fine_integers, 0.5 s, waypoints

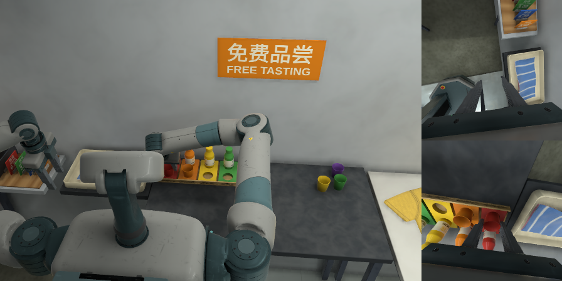R 661 65 51, 50 0 -87, 0 100 0, 46. L 438 400 189, 18 0 -98, 98 -1 18, 59. Base. Camera -409 -211 1076, 77 7 -63, 8 -100 -1
66050,6475,5064,29,26167,9,4613,43771,39999,18860,21413,21167,1889,5898,0,0,0

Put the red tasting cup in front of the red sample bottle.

65945,6504,5215,26,26167,9,5913,43773,40006,18858,21418,21170,1903,5898,-1,-2,1
